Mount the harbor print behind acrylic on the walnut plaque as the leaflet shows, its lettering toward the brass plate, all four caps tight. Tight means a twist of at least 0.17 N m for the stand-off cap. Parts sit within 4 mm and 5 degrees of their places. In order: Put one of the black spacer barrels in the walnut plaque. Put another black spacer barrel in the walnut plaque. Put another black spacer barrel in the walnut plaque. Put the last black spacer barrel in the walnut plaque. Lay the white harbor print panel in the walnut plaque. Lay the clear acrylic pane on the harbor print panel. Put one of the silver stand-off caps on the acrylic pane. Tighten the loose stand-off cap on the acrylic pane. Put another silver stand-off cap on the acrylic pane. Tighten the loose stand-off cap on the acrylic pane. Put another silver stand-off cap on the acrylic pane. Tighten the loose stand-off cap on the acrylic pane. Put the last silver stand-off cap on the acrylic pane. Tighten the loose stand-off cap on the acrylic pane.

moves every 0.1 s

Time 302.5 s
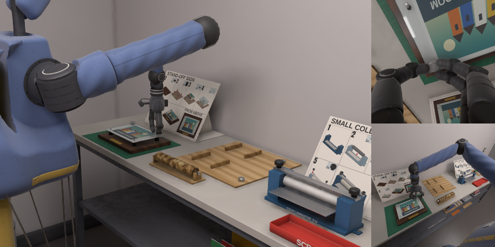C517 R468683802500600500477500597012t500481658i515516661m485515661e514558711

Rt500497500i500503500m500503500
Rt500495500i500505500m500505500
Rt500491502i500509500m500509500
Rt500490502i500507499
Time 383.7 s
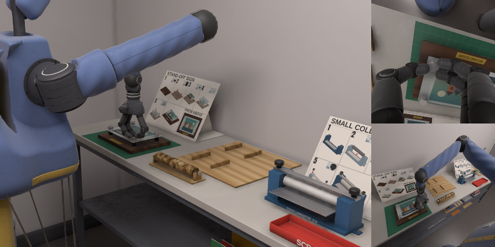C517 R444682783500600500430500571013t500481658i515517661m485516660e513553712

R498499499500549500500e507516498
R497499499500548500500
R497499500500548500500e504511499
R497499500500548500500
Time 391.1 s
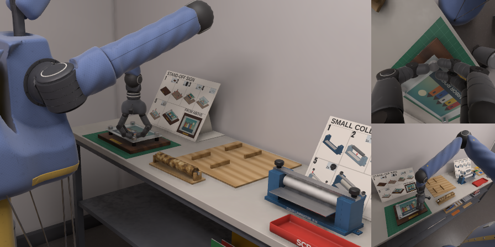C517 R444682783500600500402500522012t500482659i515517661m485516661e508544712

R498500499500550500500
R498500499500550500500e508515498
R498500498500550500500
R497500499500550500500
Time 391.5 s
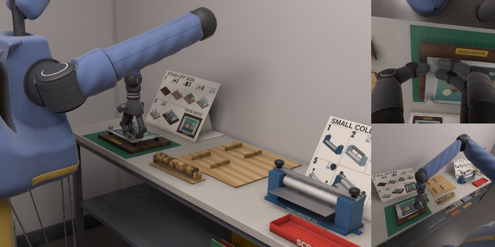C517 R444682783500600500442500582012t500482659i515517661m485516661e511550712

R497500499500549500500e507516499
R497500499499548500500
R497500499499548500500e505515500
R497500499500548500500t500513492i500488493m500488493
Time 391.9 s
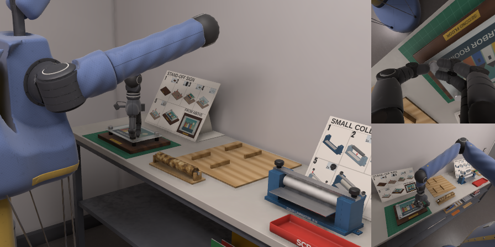C517 R443682783500600500510500599012t500482659i515517661m485516661e514556711

R497500499500536500500t500507496i500494497m500494497
R497500499500518500500t500499500i500500501m500500501
Rt500498500i500502500m500502500
R498500500500499500500t500497500i500503500m500503500
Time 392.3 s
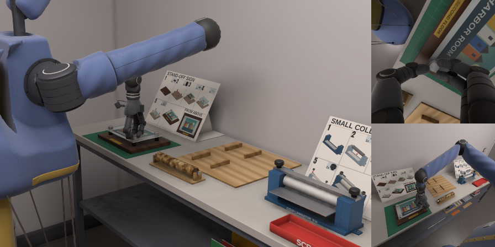C517 R443683782500600500535500594014t500481659i515518661m485517662e515559711

R498500500500486500500t500495500i500505500m500504500e498494500
R499499500500467500500t500495500i500505499m500507499
R499498500500454500500t500497500m500505499
R500499500500450500500m500503499e496489500
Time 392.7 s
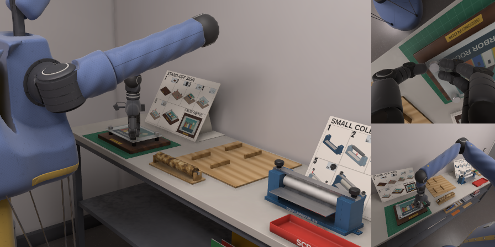C517 R443683782500600500486500599024t500476659i515523660m485523660e514556711

R500499501500450500500
R500498501500450500500e495487501
R499499501500450500500
R499499501500450500500i500499500e494487501
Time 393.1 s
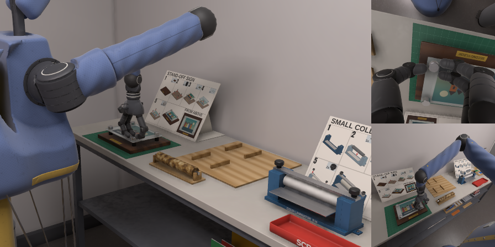C517 R444683783500600500423500564025t500476659i515523660m485523660e511550712

R499499501500451500500
R499498501500450500500e493486501
R499498501500451500500
R498499501500451500500e493487502
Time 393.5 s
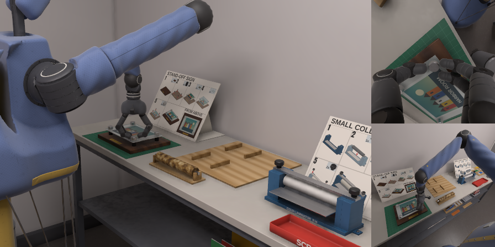C517 R444683783500600500400500496025t500476659i515522660m485523660e508544713

R498499501500451500500
R498499501500451500500e492487502
R498499500500451501500
R498498501500450500500e491486502
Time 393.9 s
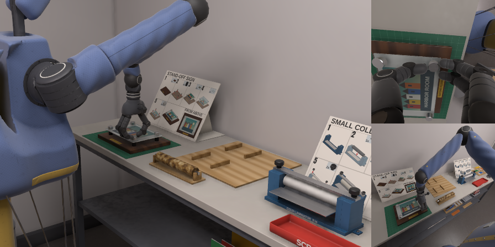C517 R443683783500600500428500430025t500476659i515522660m485523660e504538714

R498499500500450500500
R497499500500450500500e489486503
R498499500500451500500
R498499500500451500500e489486503
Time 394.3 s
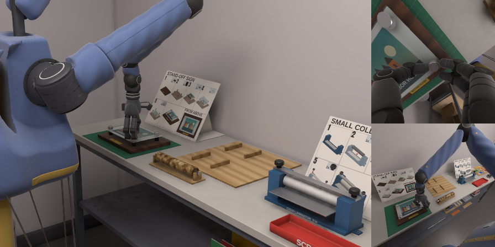C517 R443683783500600500494500400025t500476659i515522660m485523660e499532715

R498499500500451501500
R498498500500451501500e489486502
R498499499501451500500
R498498499501451500500
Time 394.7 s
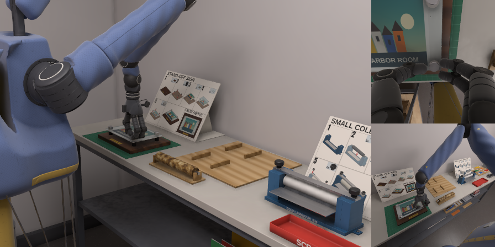C517 R443683783500600500562500421025t500476659i515522660m485523660e493525717

R498499499500451500500e487487503
R499499499500451500500
R498499499500450500500e485487504
R498498499500450500500
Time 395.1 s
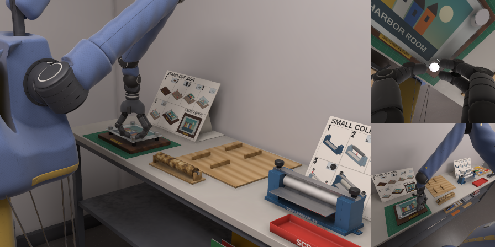C517 R442683783500600500599500484025t500476659i515522660m485523660e487519718

R499499499500451500500t500503500i500497500m500497500e485488504
R499499499500451500500t500505500i500495500m500495500
R500499499500451500500i500495500m500495500
R500499499500460500500t500504500i500495500m500495500e488491503
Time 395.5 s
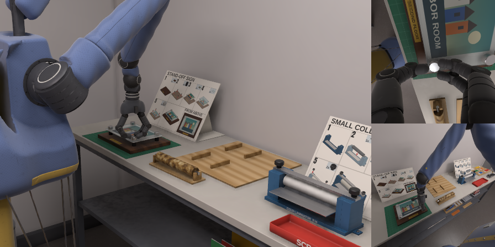C517 R443683783500600500586500552016t500480659i515518660m485519660e480513719

R499499500500479500500t500503500i500495500m500495500
Rt500503500i500499500m500495500
Rt500504500m500495500
Rt500503497i500495497m500496498
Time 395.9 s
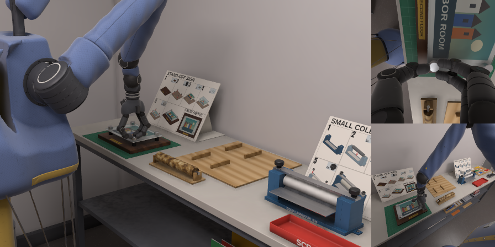C517 R443683783500600500579500561012t500482660i515518661m485516661e478512720

R499499500500500500500t500508494i500491495m500492495
Rt500510493i500488494m500490494
Rt500512493i500488494m500489494
R498499500500510500500e517513497
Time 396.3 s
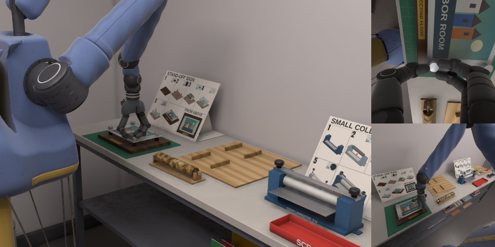C517 R443683783500600500580500560012t500482659i515517661m485515661e478512720

R498499500500529500500t500512492m500489493e531524493
R498499500500545500500
R498499500500552500500
R498499500500552500500
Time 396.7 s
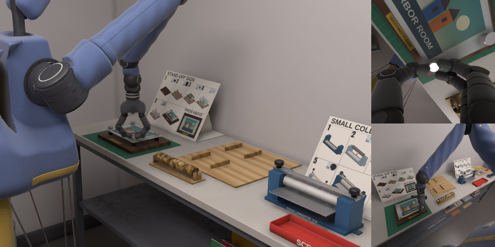C517 R443683783500600500600500500012t500482659i515517661m485515661e489520717

R498499500500551500500e516517497
R498499500500552500500
R498499500499551500500
R499499500499551500500e514517498
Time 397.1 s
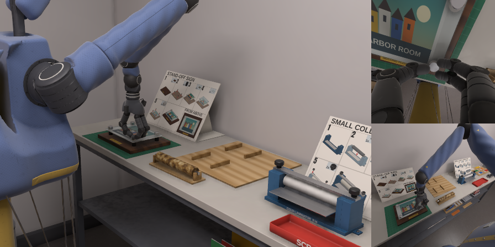C517 R443683783500600500573500431012t500482659i515517661m485515661e495527716

R499499500500551500500
R499499499500550500500e513516497
R499499499500550500500
R499499499500551500500
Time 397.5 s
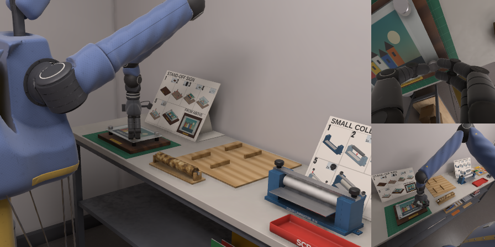C517 R443683783500600500507500400012t500481659i515516661m485515660e500533715

R499499499500551500500e511517498
R499499499500550500500
R498499499499549499500
R499499499500543500500e508515499
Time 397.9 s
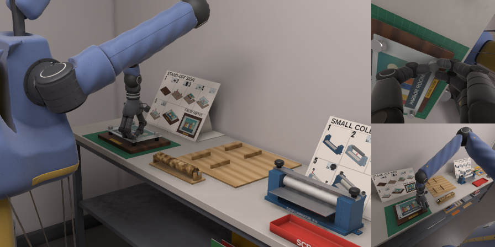C517 R443683783500600500439500421012t500481658i515516661m485515660e505540714

R498499499500536500500
R499499499500532500500
R499499499500532500500
R498499499500532500500e506510498
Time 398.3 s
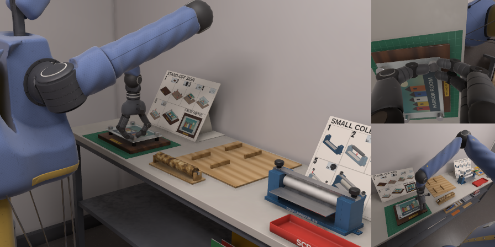C517 R444683783500600500409500458012t500481659i515516661m485515660e508544713

R498499498500532500500
R498499498500532500500
R498499498500532500500
R498499498500532500500e505510499
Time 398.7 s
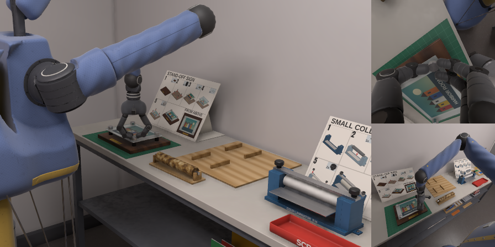C517 R444683783500600500400500503012t500481658i515516661m485515660e510548712

R498499498500531500500
R498499499500525500500
R498499500500495500500
hold
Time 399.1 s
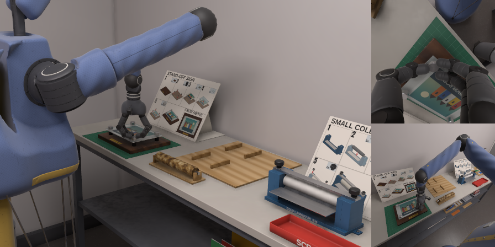C517 R444683783500600500401500516012t500481658i515515661m485516660e511550712

hold
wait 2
Rt500510495i500493496m500491495
R499499500500500500500t500503499i500498499m500497499
Rt500499500i500501500m500501500
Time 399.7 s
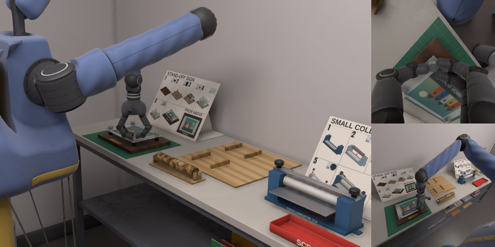C517 R444683783499600500401499516012t500481658i515515661m485516660e511550712

Rt500497500i500502500m500502500
R498498501500499499500t500496500i500504500m500504500
Rt500495500i500505500m500505500
Rt500491502i500508500m500507500
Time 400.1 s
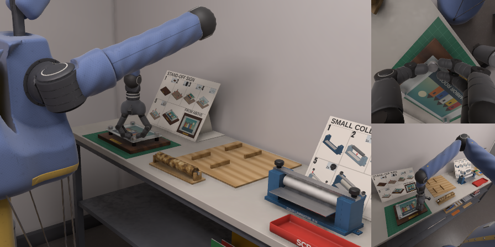C517 R443683783500600500401500515020t500478658i515519661m485520660e511550712

R500498500t500492501
Rt500497500
Rt500501499
R498495500t500496500i500506500m500506500e499496499
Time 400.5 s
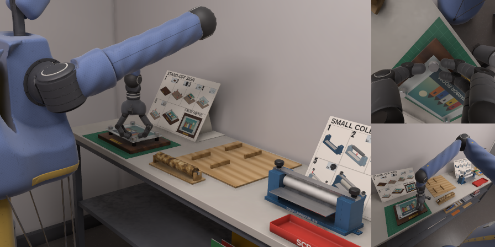C517 R444683783500600500401500515029t500473659i515525661m485524660e511550712

R498487500t500489504i500514506m500514506e499491496
R499475500t500486509i500515509m500515509e499485492
R499464500i500511507m500511507e499478488
R499457500e497474487
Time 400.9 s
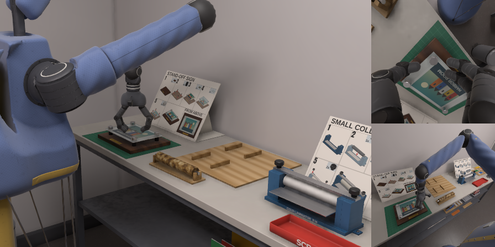C517 R444671783500600501401500515058t500459667i515540669m485539669e510543709

R498455501e497474486
R498458501t500497501e496476487
R499463501t500499499e496479488
R499471500t500500499e497485491
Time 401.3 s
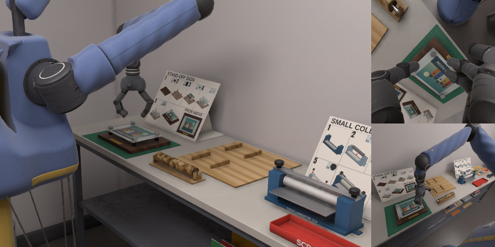C517 R444655783500600501401500515061t500457668i515540669m485540669e508532703

R499479500e498490494
R499487500
hold
hold
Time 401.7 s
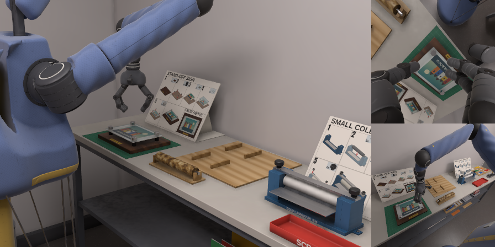C517 R444650783500600500401500515060t500458667i515540669m485540669e507528701

R498499501
hold
R498499500
hold
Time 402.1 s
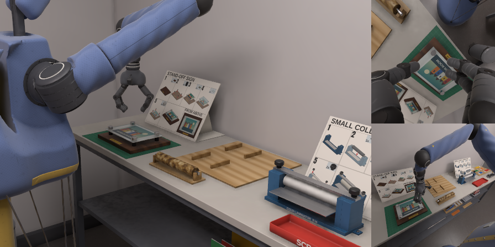C517 R444650783500600500401500515060t500458667i515540669m485540669e507528702

hold
hold
hold
hold
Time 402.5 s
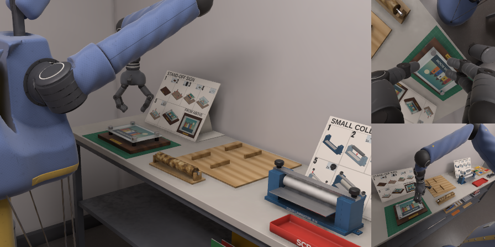C517 R444650783500600500401500515060t500458667i515540669m485540669e507528702

hold
hold
hold
hold
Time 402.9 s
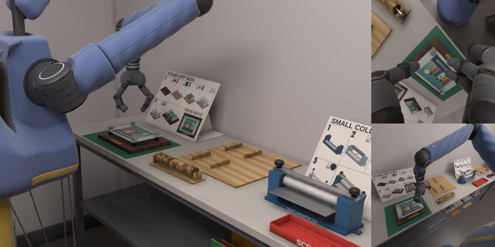C517 R444650783500600500401500515060t500458667i515540669m485540669e507528702

done
